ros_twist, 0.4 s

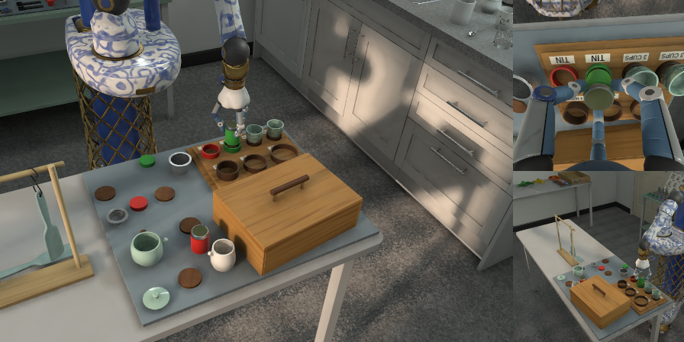R 427 245 108, 0 0 -100, 50 86 0, 40, tips 0 -28 146, 26 15 146, -23 13 146. Base. Camera 1551 -265 979, -68 36 -64, 43 90 6

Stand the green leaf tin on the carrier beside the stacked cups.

twist: {linear: {x: 0.002, y: -0.002, z: -0.018}, angular: {x: 0.00, y: 0.00, z: 0.00}}
gripper: {position: 0.026}
thumb: {thumb_x: 0.000, thumb_y: 0.000, thumb_z: 0.000}
index: {index_x: 0.000, index_y: 0.000, index_z: 0.000}
middle: {middle_x: 0.000, middle_y: 0.000, middle_z: 0.000}
cmd_vel: {linear: {x: 0.000, y: 0.000}, angular: {z: 0.000}}
